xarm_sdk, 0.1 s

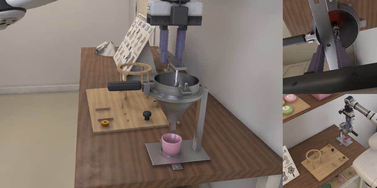R 746 -258 273, 0 0 -100, 100 -2 0, 24. Camera 554 -842 429, 19 90 -38, 98 -20 2
arm.set_servo_cartesian([746.4, -258.0, 273.0, -179.9, -0.2, 88.8])
arm.set_gripper_position(183)

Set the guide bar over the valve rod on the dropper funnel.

arm.set_servo_cartesian([751.5, -257.0, 273.1, -179.9, -0.2, 88.6])
arm.set_gripper_position(0)
